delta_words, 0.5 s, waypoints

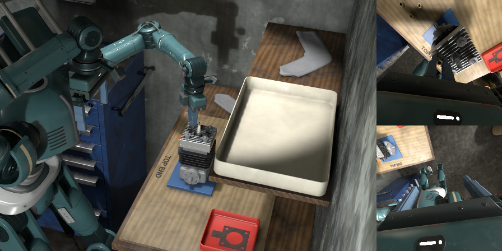R -208 713 1006, 0 100 0, -29 0 -96, 110. L 45 1020 1401, -1 100 0, 36 0 -93, 13. Base. Camera 1240, 2 60 80, 100 -3 0

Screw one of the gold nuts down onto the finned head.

R right 0 L right 0 cw 50 tipright 1 open 15 B500500500
